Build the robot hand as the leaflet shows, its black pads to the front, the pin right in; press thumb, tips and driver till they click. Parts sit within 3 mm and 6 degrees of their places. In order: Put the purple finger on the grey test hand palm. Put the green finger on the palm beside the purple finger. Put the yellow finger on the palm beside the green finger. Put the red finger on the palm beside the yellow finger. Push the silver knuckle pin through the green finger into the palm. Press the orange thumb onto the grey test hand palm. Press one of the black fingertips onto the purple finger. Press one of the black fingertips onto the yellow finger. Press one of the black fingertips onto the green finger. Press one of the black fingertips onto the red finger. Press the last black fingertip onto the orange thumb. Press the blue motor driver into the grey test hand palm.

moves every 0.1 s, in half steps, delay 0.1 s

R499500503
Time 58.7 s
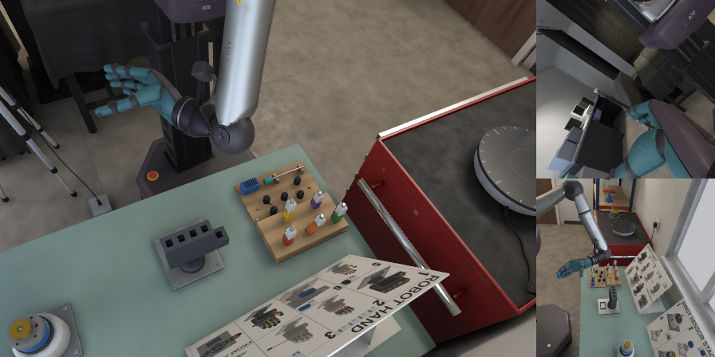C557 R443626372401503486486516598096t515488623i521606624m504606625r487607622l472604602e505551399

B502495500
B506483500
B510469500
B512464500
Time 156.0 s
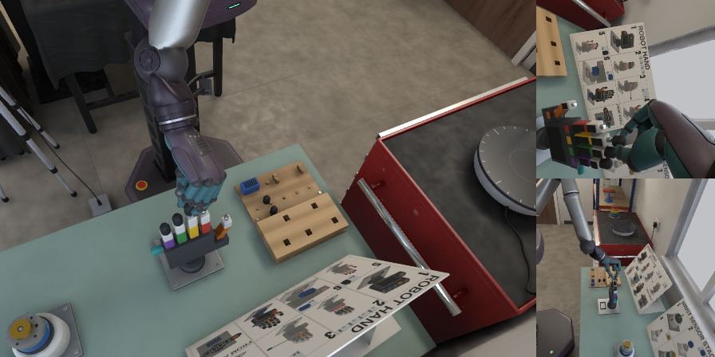C557 R482645327472585455585500447005t515532624i516558625m507545563r490543556l478542551e501531408

hold
R499500503
hold
R499500503
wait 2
R499500503501500502500
R501504502
R501506502501500502500
R501508502
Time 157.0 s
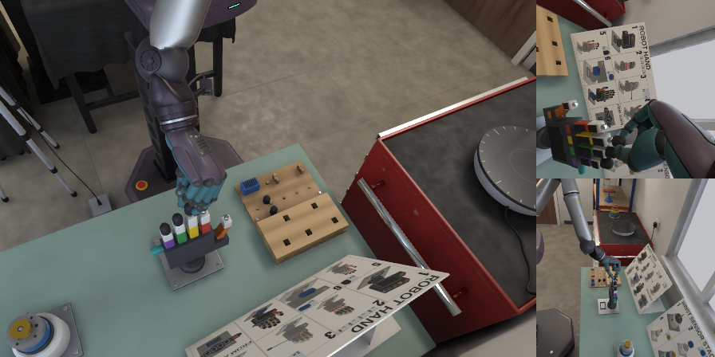C557 R482646327472585455585501447005t515532624i516558625m507545563r490543556l478542551e501531408

R499508503
R499510503
R498510501
R498510501
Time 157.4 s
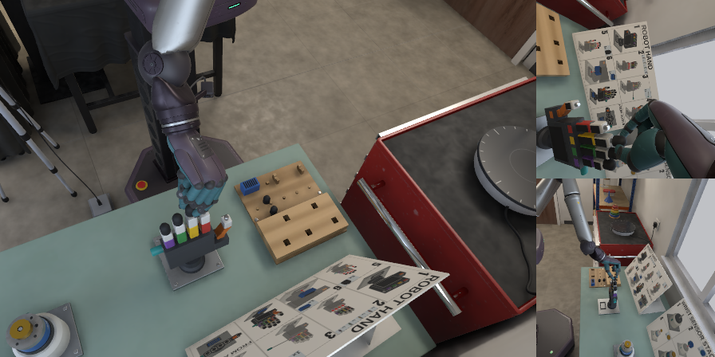C557 R483648327471585456585501447005t515532624i516558625m507545563r490543556l478542551e502533407

R498508501
hold
hold
R499506503t503518494i503482493
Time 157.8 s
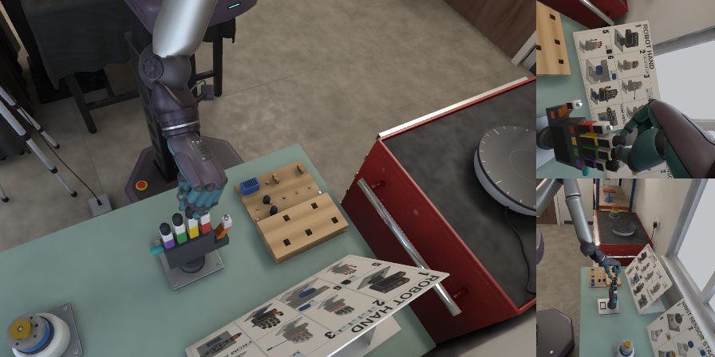C557 R483649327472585455585501447005t515532624i516558625m507545563r490543556l478542551e503534406

R499510503t503520493i503480492
R499512503
R499512503t504520493
R498512501
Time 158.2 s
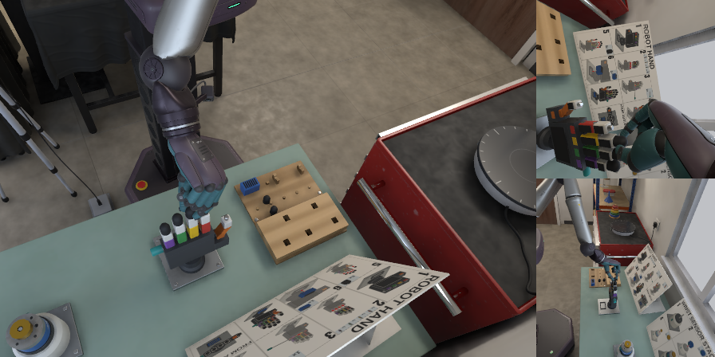C557 R483649327472585455585501447005t514532624i516558625m507545563r490543556l478542551e503534406

hold
R496512501
hold
R497506503
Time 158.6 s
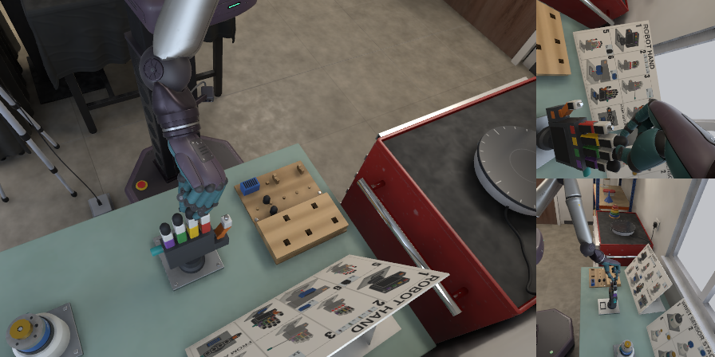C557 R483649327472585455585500447005t514532624i516558625m507545563r490543556l478542551e503534406

R497500503
hold
R498500501
hold
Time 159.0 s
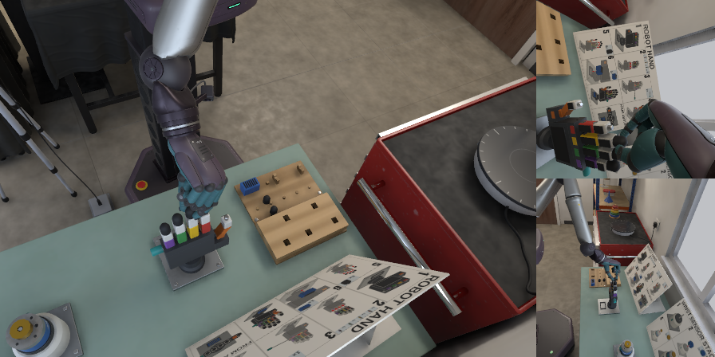C557 R483649327472585455585501447005t515532624i516558625m507545563r490543556l478542551e503534406

hold
R497502503
Rt503515495i502485494
Rt501505499i501495499
R499500503t500499500i500501500
Rt500497500i500503500
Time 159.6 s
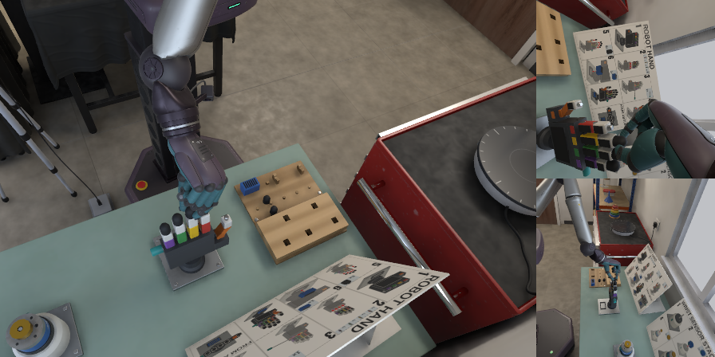C557 R483649327472585455585501447006t515531624i516559626m507545563r490543556l478542551e503534406

R500500504t500495500i499505500
R507496514500498500500t500494500i499509500m500499505r500498504l500499501
R519494529500494500500t500494500m500499504r500499503l500498505
R539508547500484500500t501498500m500499508r500498507l500499504
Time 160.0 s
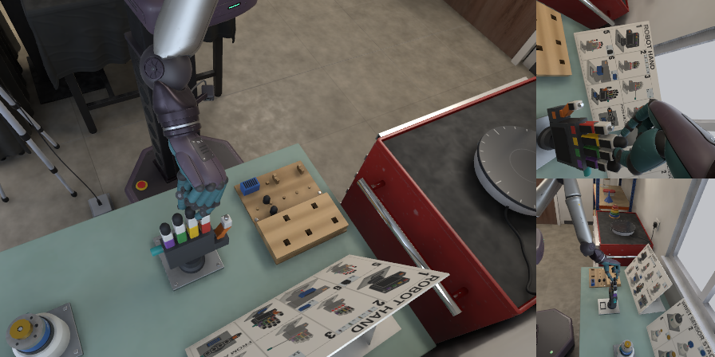C557 R483649328472585455585501448013t514527624i515564626m507545563r490543556l478541551e503533407

R553532563500474500500m499500504l500499503
R561556571500466500500m499501504r500499503l500500502e542536493
R563572573500460500500t500501500m500500502r500500502e548554480
R562582569500458500500m500500502r500500502l501500502
